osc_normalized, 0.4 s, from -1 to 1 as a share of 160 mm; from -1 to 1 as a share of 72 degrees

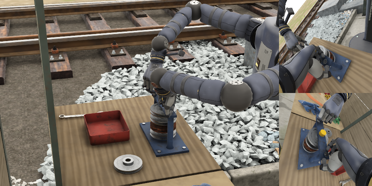R 533 -106 165, 0 0 -100, 36 93 0, 19, tips 17 23 107, 17 71 108, 6 44 74, -10 40 66, -22 39 60. L 497 79 166, -1 0 -100, 36 93 0, 19, tips 17 -23 107, 17 -70 108, 6 -44 74, -10 -40 66, -22 -39 60. Base. Camera 715 1505 929, -6 -90 -42, -100 7 -1

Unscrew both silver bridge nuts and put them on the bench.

[-0.005, -0.005, -0.001, -0.005, 0.000, -0.349, 0.59, 0.000, 0.000, 0.000, 0.000, 0.000, 0.000, 0.000, 0.000, 0.000, 0.000, 0.000, 0.000, 0.000, 0.000, 0.000, -0.008, -0.002, 0.001, -0.009, -0.002, -0.343, 0.60, 0.000, 0.000, 0.000, 0.000, 0.000, 0.000, 0.000, 0.000, 0.000, 0.000, 0.000, 0.000, 0.000, 0.000, 0.000, 0.000, 0.000, 0.000]
